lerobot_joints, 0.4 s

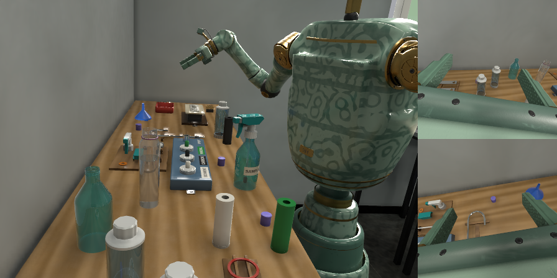R joints -25 45 76 122 -139 92 -28, 331 -620 300, 80 -24 -55, -28 -96 2, 110. L joints -4 56 54 102 -87 73 -70, 448 524 396, 89 -45 -7, -46 -87 -16, 110. Torso joints 316. Base. Camera 823 703 427, -41 -86 -31, -91 41 7
{"right_j1.pos": -25.5, "right_j2.pos": 45.0, "right_j3.pos": 76.3, "right_j4.pos": 122.1, "right_j5.pos": -138.8, "right_j6.pos": 91.7, "right_j7.pos": -28.4, "right_grip.pos": 100, "left_j1.pos": -4.0, "left_j2.pos": 55.9, "left_j3.pos": 54.1, "left_j4.pos": 102.0, "left_j5.pos": -86.9, "left_j6.pos": 72.8, "left_j7.pos": -70.0, "left_grip.pos": 100, "t1.pos": 315.9, "forward.pos": 0.0, "left.pos": 0.0, "turn_left.pos": 0.0}

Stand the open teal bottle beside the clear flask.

{"right_j1.pos": -25.5, "right_j2.pos": 44.9, "right_j3.pos": 76.4, "right_j4.pos": 121.6, "right_j5.pos": -138.5, "right_j6.pos": 91.6, "right_j7.pos": -28.8, "right_grip.pos": 100, "left_j1.pos": -4.1, "left_j2.pos": 55.8, "left_j3.pos": 54.4, "left_j4.pos": 102.6, "left_j5.pos": -87.2, "left_j6.pos": 72.7, "left_j7.pos": -69.4, "left_grip.pos": 100, "t1.pos": 315.9, "forward.pos": -8.7, "left.pos": -23.6, "turn_left.pos": 0.3}
